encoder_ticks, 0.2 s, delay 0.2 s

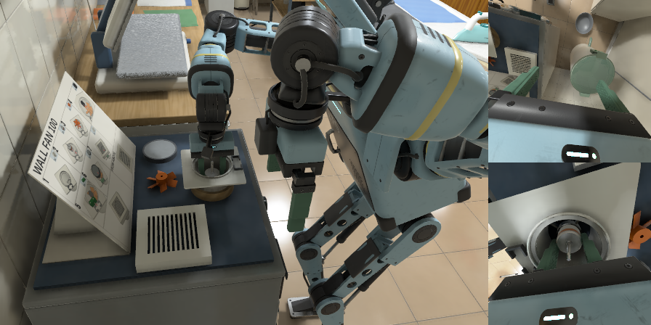R joints 123 17 -105 103 -86 76 -6, 443 -26 909, 0 0 -100, 100 0 0, 43. L joints 20 129 26 94 131 -103 19, 390 425 1250, 0 0 -100, 0 100 0, 110. Torso joints 420. Base. Camera 532 822 1630, -16 -76 -62, -98 17 4
3442,2240,857,3216,1075,2915,1985,43,2281,3516,2343,3113,3542,878,2269,110,420,0,0,2048

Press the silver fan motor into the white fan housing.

3430,2238,849,3212,1061,2907,1986,33,2280,3517,2343,3113,3542,878,2269,110,420,0,0,2048
